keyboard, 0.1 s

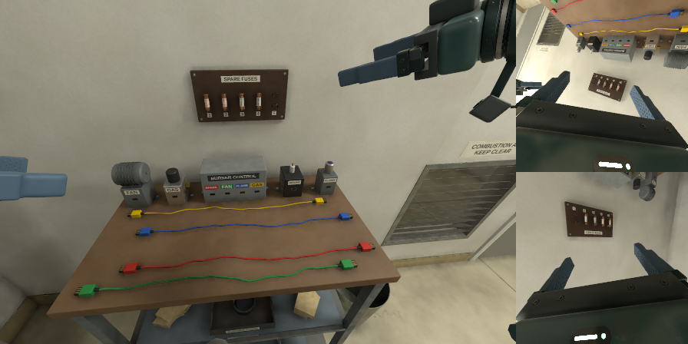R 167 33 345, -62 33 71, -69 21 -70, 110. L -240 118 169, 48 53 70, -86 14 48, 110. Base. Head -10 34. Camera 491, 0 56 83, 100 0 0

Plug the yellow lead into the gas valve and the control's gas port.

B 9 7 -1.5
